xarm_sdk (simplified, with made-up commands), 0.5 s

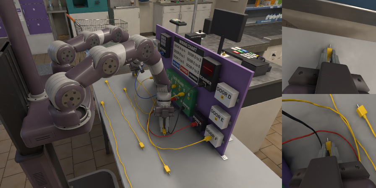R 469 -150 867, -14 -39 -91, -93 36 0, 17. L 545 498 867, 1 42 -91, 100 -3 0, 16. Base. Camera 107 -747 1537, 31 78 -55, 93 -37 0
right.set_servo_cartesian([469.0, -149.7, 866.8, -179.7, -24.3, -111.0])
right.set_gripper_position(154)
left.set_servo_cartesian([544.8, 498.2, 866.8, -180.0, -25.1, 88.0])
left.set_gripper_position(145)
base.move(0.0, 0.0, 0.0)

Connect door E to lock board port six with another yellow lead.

right.set_servo_cartesian([468.8, -149.6, 865.9, -179.6, -24.4, -111.0])
right.set_gripper_position(3)
left.set_servo_cartesian([543.4, 499.0, 867.3, -179.8, -25.1, 88.0])
left.set_gripper_position(0)
base.move(-0.1, 0.1, 0.0)
